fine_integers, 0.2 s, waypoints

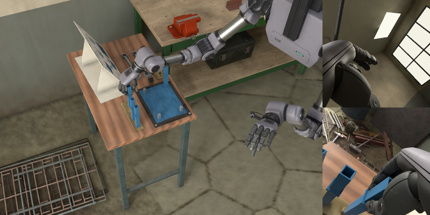R 634 -482 161, 0 0 -100, 96 -26 0, 14, tips 14 31 124, 22 60 126, 5 60 125, -11 40 59, -27 37 54. L 627 257 480, 83 35 -43, -44 -4 -90, 96, tips 15 12 123, 26 -105 124, 5 -106 125, -16 -106 122, -40 -102 103. Base. Camera 1343 612 1569, -42 -49 -76, -77 64 1
63390,-48219,16099,24943,19016,11,1391,1414,3092,12412,2156,5970,12563,500,5997,12496,-1147,4026,5913,-2710,3739,5401,62675,25675,48018,-16431,12664,-6500,9600,1504,1197,12309,2592,-10542,12444,500,-10619,12530,-1612,-10633,12168,-3972,-10203,10318,0,0,0

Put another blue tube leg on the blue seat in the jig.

60768,-49316,17362,24960,19049,-14,0,1900,6349,10960,1957,4085,11768,500,4504,11715,-1146,4126,5659,-2708,3789,5295,62653,25669,47986,-16433,12660,-6499,9600,1500,1194,12310,2592,-10540,12445,500,-10616,12531,-1612,-10632,12168,-3972,-10201,10319,13,-21,-2
